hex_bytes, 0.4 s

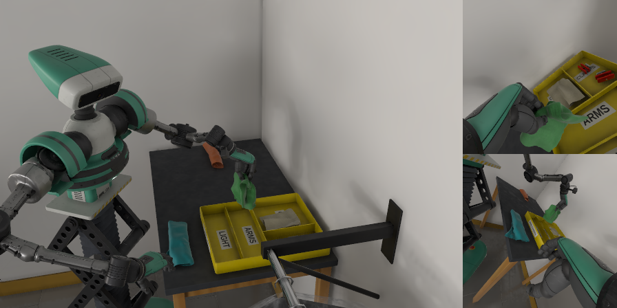R -249 924 976, 11 97 24, 43 -26 86, 68, tips 15 5 125, 21 88 125, 4 89 126, -13 89 122, -27 89 109. L 38 873 1443, 5 100 1, -98 5 -17, 1, tips 15 -34 125, 21 -50 125, 3 -50 126, -13 -47 122, -27 -48 110. Base. Camera 1069, -1 47 88, 100 3 0

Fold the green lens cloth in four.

80080080080080080049A8008008008008008008008008008008008008008008008AC861824800800800FFF800800800800800800800800800800800800800800800800800800
